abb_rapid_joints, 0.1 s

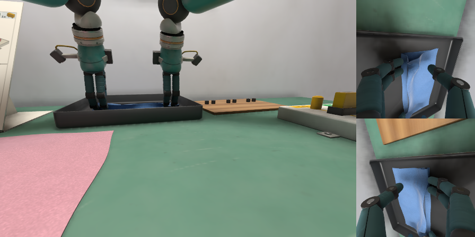R joints 131 54 -98 85 -96 64 65, 681 -117 41, 42 0 -91, -91 3 -42, 51, tips 0 -35 145, 12 33 146, -12 33 147. L joints 120 46 -79 81 -107 77 64, 679 69 41, 42 1 -91, 91 0 42, 50, tips 0 34 146, 12 -33 146, -12 -33 146. Torso joints 331. Base. Head -14 14. Camera 179 -23 102, 94 -24 -25, -25 -97 0
T_ROB_R: MoveAbsJ [130.6,53.5,-98.4,84.9,-95.7,63.7,65.2], vmax, fine, tool0;
T_ROB_R: g_MoveTo 50.5;
T_ROB_R: Set_thumb [0.0,-34.5,145.5];
T_ROB_R: Set_index [11.5,33.2,146.4];
T_ROB_R: Set_middle [-11.5,33.1,146.7];
T_ROB_L: MoveAbsJ [119.8,46.2,-78.7,80.8,-106.8,76.9,63.8], vmax, fine, tool0;
T_ROB_L: g_MoveTo 50.3;
T_ROB_L: Set_thumb [0.0,34.1,145.6];
T_ROB_L: Set_index [11.5,-33.2,146.4];
T_ROB_L: Set_middle [-11.5,-33.3,146.5];
Set_torso [331.2];
Set_base [0.0,0.0,0.0];
Set_head [-14.2,14.4];

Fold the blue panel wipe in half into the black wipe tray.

T_ROB_R: MoveAbsJ [130.7,53.7,-98.4,85.3,-95.8,63.8,65.4], vmax, fine, tool0;
T_ROB_R: g_MoveTo 50.8;
T_ROB_R: Set_thumb [0.0,-34.8,145.4];
T_ROB_R: Set_index [11.5,33.8,146.5];
T_ROB_R: Set_middle [-11.5,33.9,146.8];
T_ROB_L: MoveAbsJ [119.8,46.3,-78.6,81.2,-106.8,77.0,64.1], vmax, fine, tool0;
T_ROB_L: g_MoveTo 50.6;
T_ROB_L: Set_thumb [0.0,34.9,145.4];
T_ROB_L: Set_index [11.5,-33.8,146.5];
T_ROB_L: Set_middle [-11.5,-33.9,146.6];
Set_base [0.0,-0.2,0.0];
